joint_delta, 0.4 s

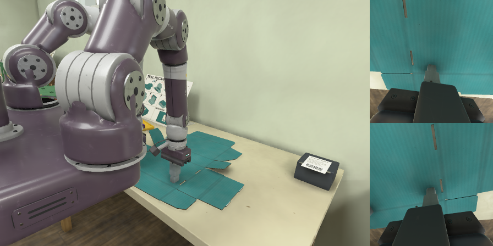R joints -25 37 49 79 1 15 19, 386 -37 15, 0 0 -100, 8 -100 0, 0. L joints -8 40 37 104 2 -1 1, 349 151 15, 0 0 -100, -7 -100 0, 0. Torso joints 744. Base. Camera -113 -510 451, 71 63 -32, 67 -74 5

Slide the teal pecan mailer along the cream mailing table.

R543490508515490489481500 L411530467461466538594500 B500500500
